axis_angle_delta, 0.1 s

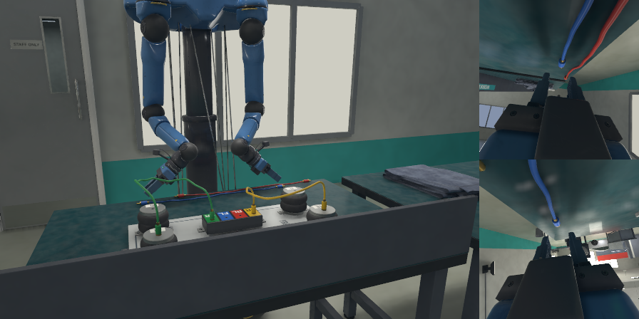R 283 -304 57, -1 -76 -65, 100 -1 0, 38. L 282 253 57, 4 75 -66, -100 6 0, 38. Base. Camera 1607 -362 499, -92 31 -24, 32 95 -1

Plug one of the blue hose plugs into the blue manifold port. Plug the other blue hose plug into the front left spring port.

right position: -0.1 -0.2 -0.6
left position: 0.0 0.2 -0.6; rotation: 0.00 0.00 1.00 1.0
base: 0.0 0.0 0.0
